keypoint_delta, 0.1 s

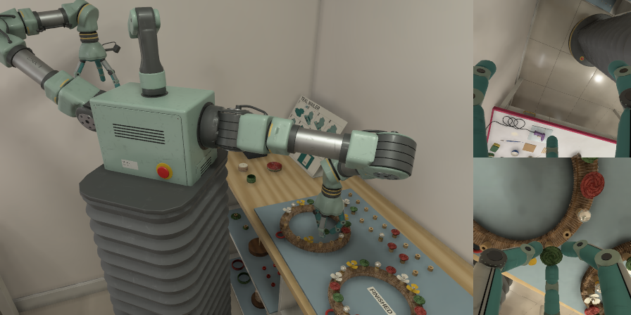R 290 746 863, 0 100 0, 46 0 -89, 28, tips 0 -22 146, 19 11 146, -19 11 146. L -508 340 1203, 0 100 0, 94 0 -34, 142, tips 0 82 147, 71 -41 147, -71 -41 147. Base. Camera 1657, 0 48 88, 100 1 0

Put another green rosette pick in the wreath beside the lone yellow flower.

R490502492505501487491501513t500504498i495496498m506497497 L500500500 B500500500
